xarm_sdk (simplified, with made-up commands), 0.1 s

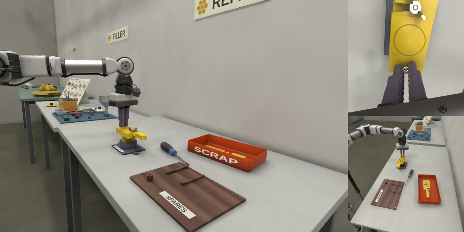R 717 203 93, -1 1 -100, -99 -14 1, 8. Base. Camera 237 -450 285, 76 62 -19, 64 -77 4
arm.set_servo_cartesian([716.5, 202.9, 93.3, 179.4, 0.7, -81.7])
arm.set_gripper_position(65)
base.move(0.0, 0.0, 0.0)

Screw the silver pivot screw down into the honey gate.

arm.set_servo_cartesian([716.5, 202.8, 93.3, 178.9, 0.3, -109.2])
arm.set_gripper_position(0)
base.move(-0.1, 0.0, 0.0)
